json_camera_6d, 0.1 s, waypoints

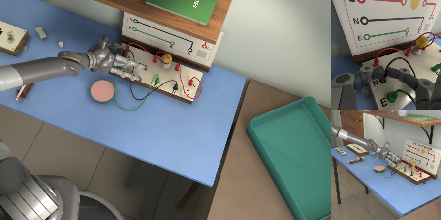R -167 -234 1561, 64 -25 72, 64 69 -34, 3, tips 0 -15 159, 30 125 157, 0 12 160, -30 125 157. Base. Camera 1410, 11 -41 -90
{"arm": {"position": [-0.167, -0.234, 1.561], "rotation": [0.411, -0.684, -0.602, 0.644, 0.685, -0.339], "gripper": 0.003, "thumb": [0.000, -0.015, 0.159], "index": [0.030, 0.125, 0.157], "middle": [0.000, 0.012, 0.160], "ring": [-0.030, 0.125, 0.157]}, "base": [0.000, 0.000, 0.000]}

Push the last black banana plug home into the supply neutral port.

{"arm": {"position": [-0.168, -0.230, 1.570], "rotation": [0.411, -0.683, -0.604, 0.644, 0.686, -0.338], "gripper": 0.000, "thumb": [0.000, -0.005, 0.152], "index": [0.030, 0.119, 0.162], "middle": [0.000, -0.004, 0.150], "ring": [-0.030, 0.119, 0.162]}, "base": [0.000, 0.000, 0.000]}
